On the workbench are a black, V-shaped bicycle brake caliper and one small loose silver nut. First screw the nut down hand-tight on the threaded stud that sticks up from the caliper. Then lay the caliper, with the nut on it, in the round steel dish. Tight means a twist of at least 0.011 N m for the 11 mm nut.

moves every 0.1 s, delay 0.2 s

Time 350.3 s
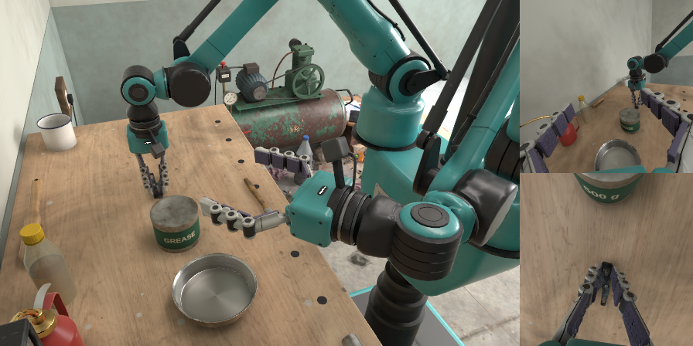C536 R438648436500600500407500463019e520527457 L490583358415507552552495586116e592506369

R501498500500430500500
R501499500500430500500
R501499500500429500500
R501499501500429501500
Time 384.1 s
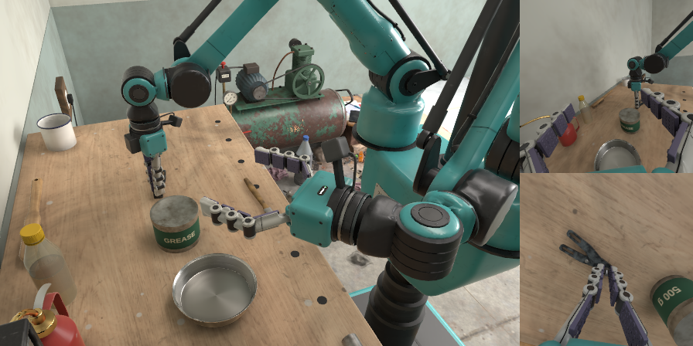C536 R438648436500600500554500416010e520528457 L490583358415507552552495586116e592506369

R501500500500571499500
R501500500500571500500
R501500500500571500500
R501500500499570500500
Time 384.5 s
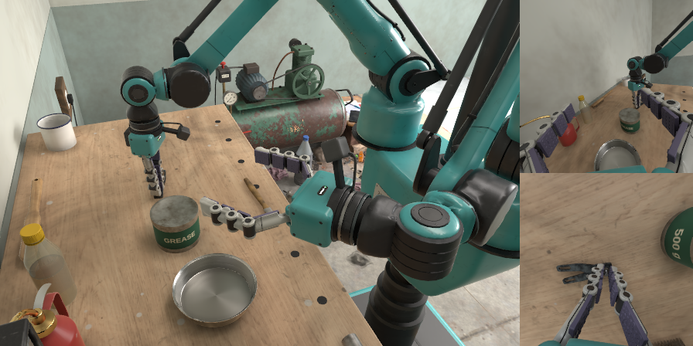C536 R438648436500600500477500403010e520528457 L490583358415507552552495586116e592506369

R501500500499570500500
R501500500499570500500
R501500500500570500500
R501500500500570500500
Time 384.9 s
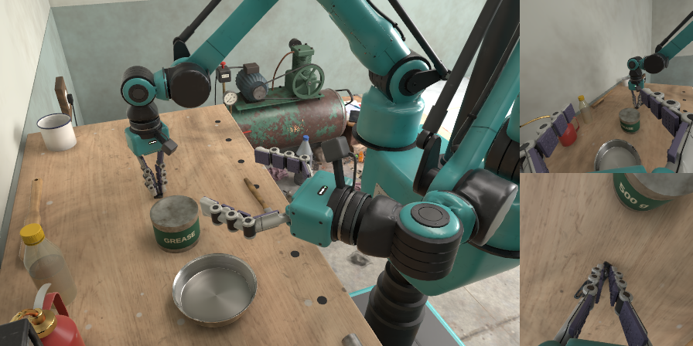C536 R438649436500600500414500449010e520528457 L490583358415507552552495586116e592506369

R501500500500570500500
R501500500500571500500
R501499500500567500500
R501499500500548500500
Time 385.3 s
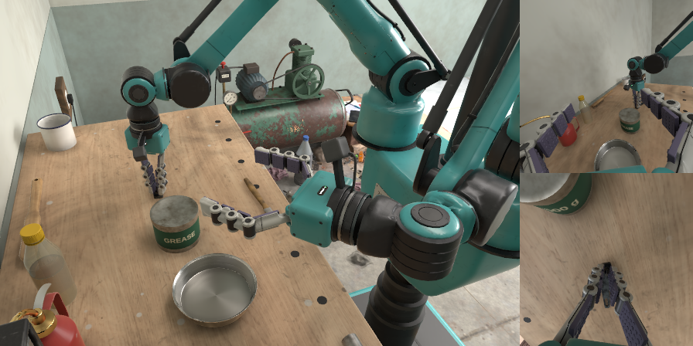C536 R438649436500600500404500527010e520528457 L490583358415507552552495586116e592506369

R501499500499526500500
hold
hold
hold
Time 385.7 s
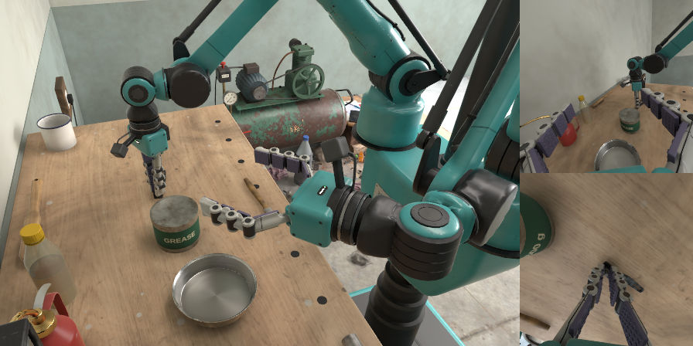C536 R438649436500600500430500571010e520528457 L490583358415507552552495586116e592506369

hold
R501499500500500500509
hold
hold
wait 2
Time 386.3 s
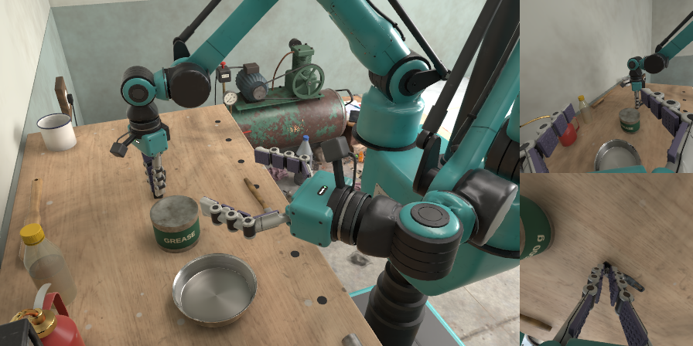C536 R438649436500600500430500572016e520528457 L490583358415507552552495586116e592506369

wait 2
R501498501
R501497501500488500500
R501497501500465500500
R500498501500445501500
R500499500500433501500
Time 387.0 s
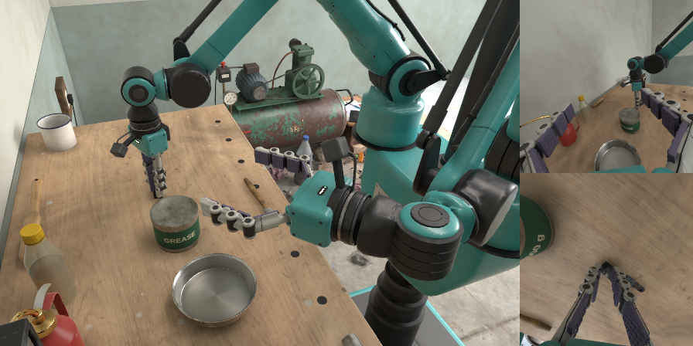C536 R438649436500600500429500570019e520528457 L490583358415507552552495586116e592506369

R501499500500429501500
R501498500500427500500
R501498500500427500500
R501498501500427500500
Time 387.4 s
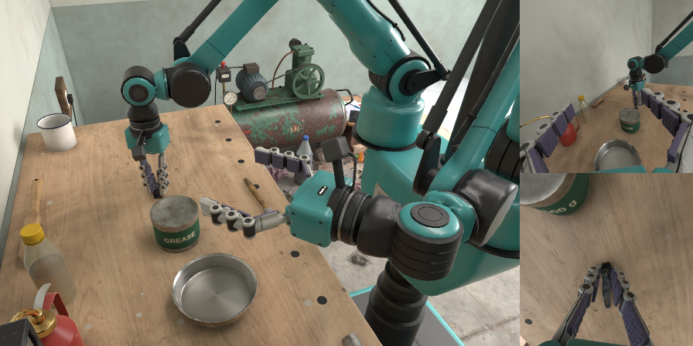C536 R438649436500600500400500509019e520528457 L490583358415507552552495586116e592506369

R501499501500427501500
R501499501500427501500
R501498500500427501500
R501498500501427500500
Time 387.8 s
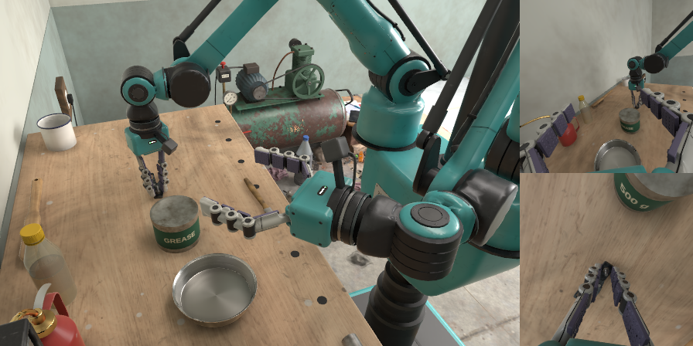C536 R438648436500600500426500432019e520528457 L490583358415507552552495586116e592506369

R501498500501427500500
R501499500500427500500
R501499500500427500500
R501498501500427500500
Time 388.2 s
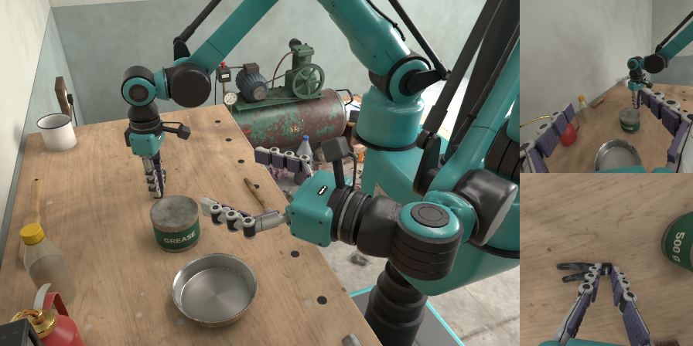C536 R438648436500600500501500400019e520528457 L490583358415507552552495586116e592506369

R501498501500427501500
R501498500500427501500
R501499500500427500500
R501499500500427500500
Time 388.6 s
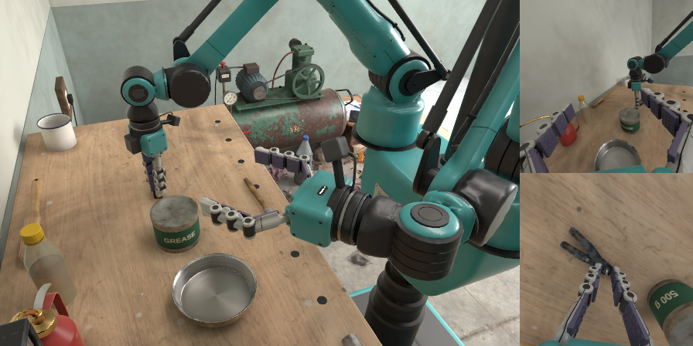C536 R438648436500600500575500434019e520528457 L490583358415507552552495586116e592506369

R500498501500439500500
R500498501500462500500
hold
hold
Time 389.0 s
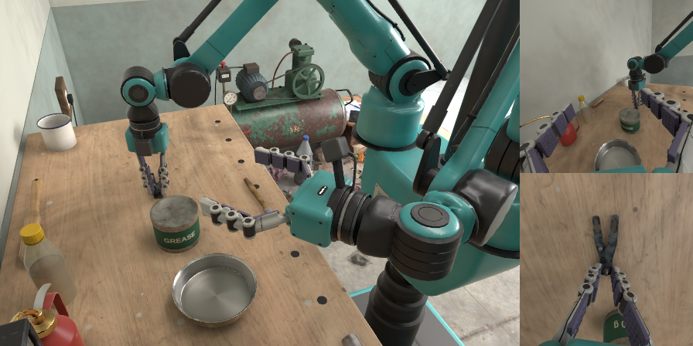C536 R438649436500600500600500509019e520528457 L490583358415507552552495586116e592506369

hold
hold
R501499500500500500481
hold
hold
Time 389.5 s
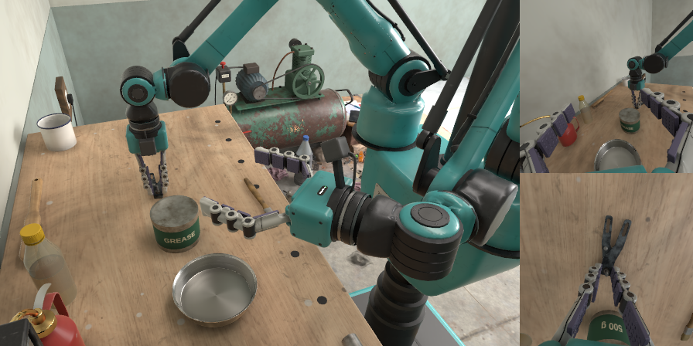C536 R438648436500600500597500524019e520528457 L490583358415507552552495586116e592506369

R501498500
hold
hold
R501498500500503501500
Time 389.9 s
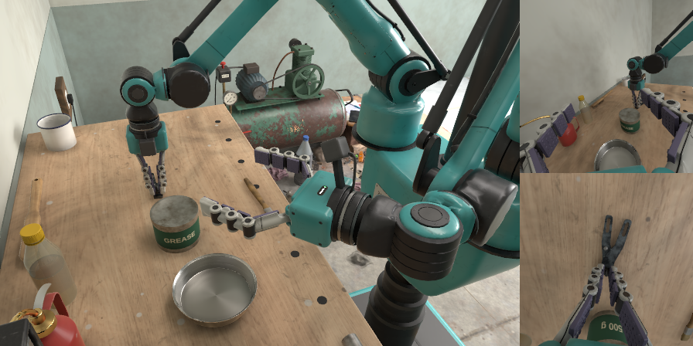C536 R438649436500600500597500524010e520528457 L490583358415507552552495586116e592506369

R501499501500523501500
R501499501500545500500
R501500501500563500500
R501500501500570500500
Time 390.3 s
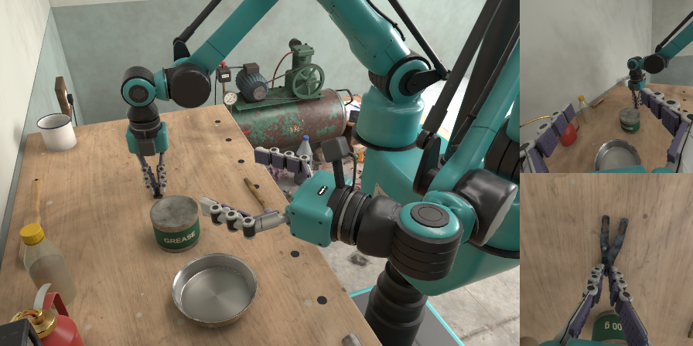C536 R438649436500600500599500511010e520528457 L490583358415507552552495586116e592506369

R501501500500572500500
R501501500500573500500
R501501501499573500500
R501501501499573500500
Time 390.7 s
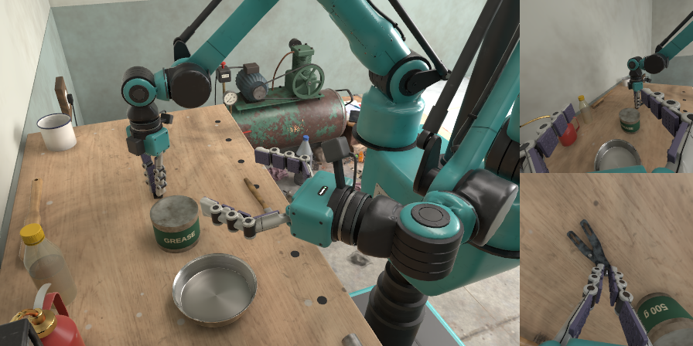C536 R438649436500600500578500438010e520528457 L490583358415507552552495586116e592506369

R501501501499573500500
R501501501500573499500
R500501501500573499500
R500501501500573499500
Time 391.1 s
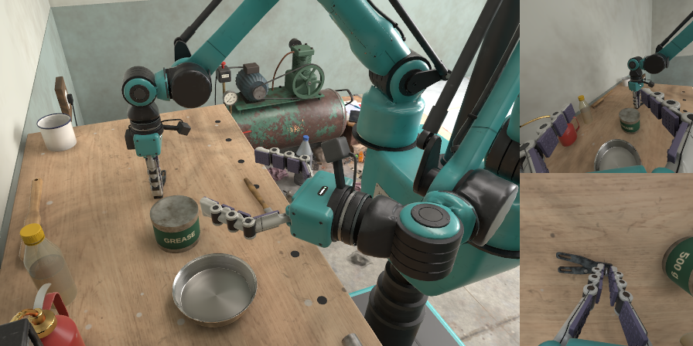C536 R438649436499600500506500400010e520528457 L490583358415507552552495586116e592506369

R501501501500573500500
R501501501500573500500
R501501501500573500500
R501501501500571500500
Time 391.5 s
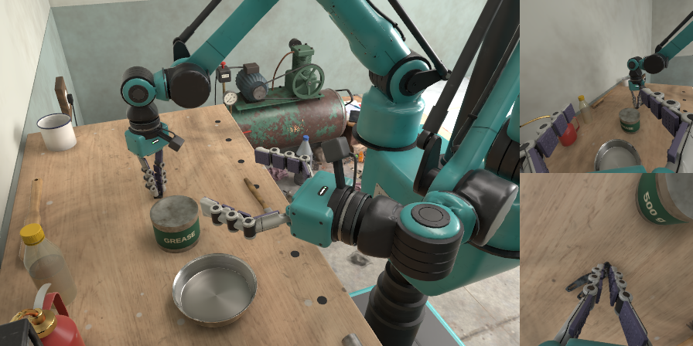C536 R438649436500600500430500429010e520528457 L490583358415507552552495586116e592506369

R501501501500561500500
R501501501500550500500
R501502501500542500500
R501502501500538500500
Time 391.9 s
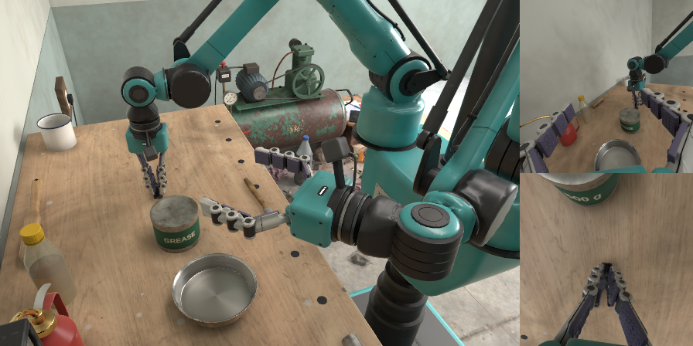C536 R438649436500600500400500498010e520528457 L490583358415507552552495586116e592506369

R501502501500537500500
R501502501500536500500
R501502501500536500500
R501502501500534500500
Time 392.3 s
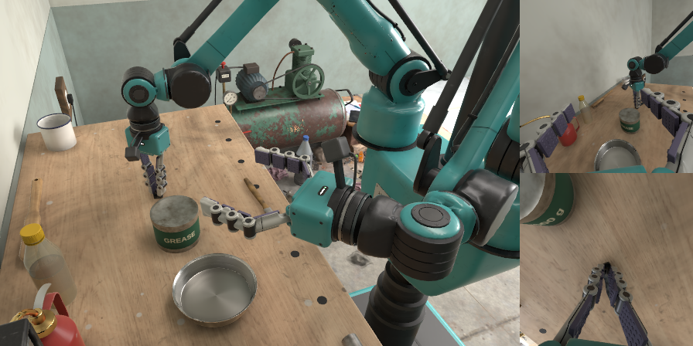C536 R438649436500600500409500541010e520528457 L490583358415507552552495586116e592506369

R501502501500525500500
hold
hold
hold
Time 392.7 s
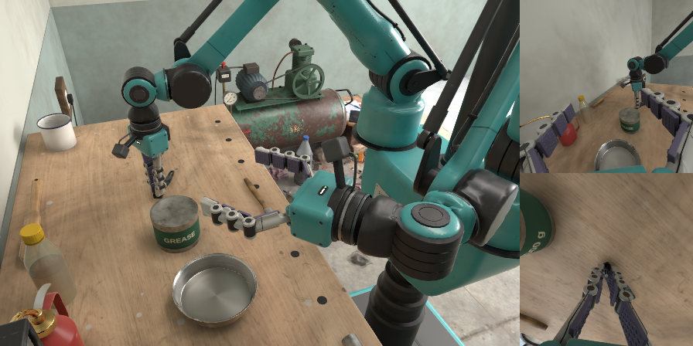C536 R438649436500600500429500570010e520528457 L490583358415507552552495586116e592506369

hold
R500500500
R500498500500500500510
R500498500500500500509
hold
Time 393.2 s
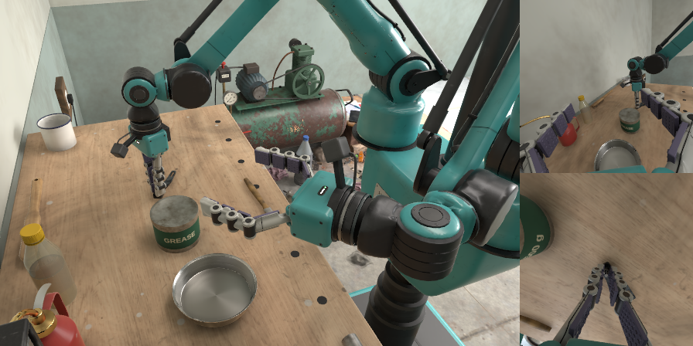C536 R438649436500600500430500572010e520528457 L490583358415507552552495586116e592506369

hold
R502497501500500500515
R501495501
R501492501500497500523
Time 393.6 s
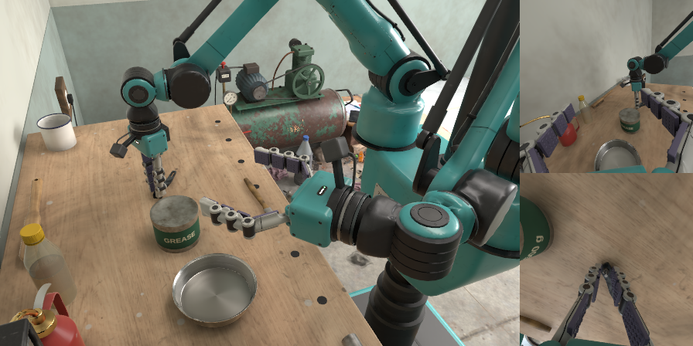C536 R438649436500600500431500572019e520528457 L490583358415507552552495586116e592506369

R501492501500480500500
R501493500500460500500
R501495500500445500500
R501496500499442500500
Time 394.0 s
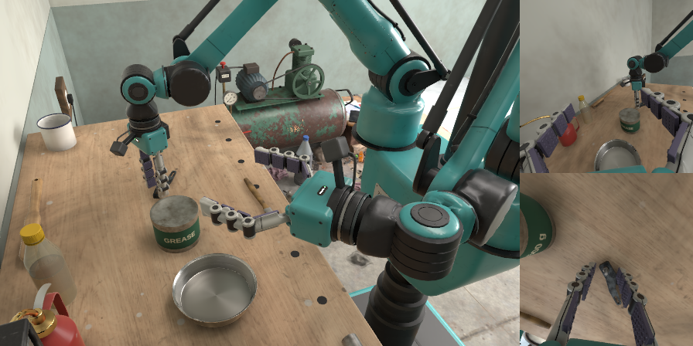C536 R438647436500600500427500568042e521527457 L490583358415507552552495586116e592506369

R501497501497457500500
R501497502494477500500
R501498503489492500500
R501499503484498499500
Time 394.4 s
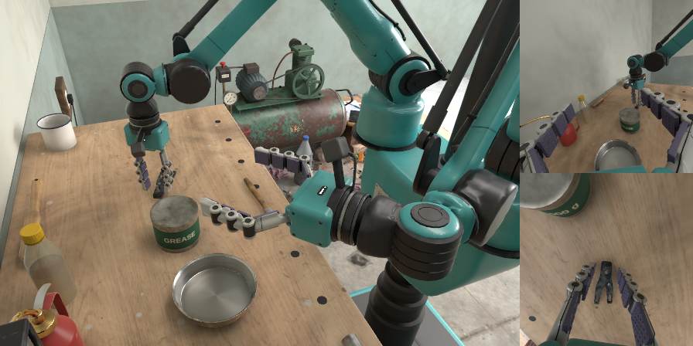C536 R438646436500600499401500515042e521527458 L490583358415507552552495586116e592506369

R501500504481500500500
R501500504479500500500
R501500504478501501500
R501499504478501502500
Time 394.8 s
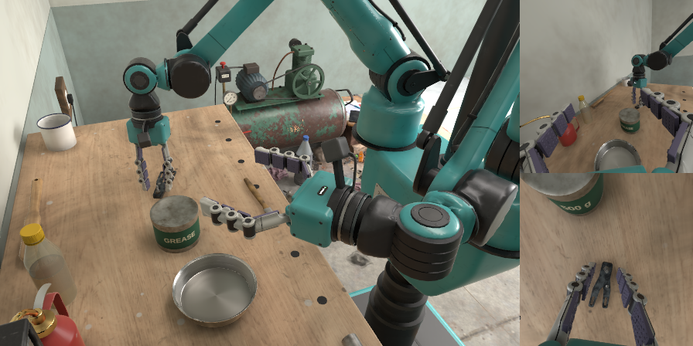C536 R438646437501599484400503507042e521526462 L490583358415507552552495586116e592506369

R501499504479501503500
R501498504480501504500
R501498504484500504500
R501498503488500503500
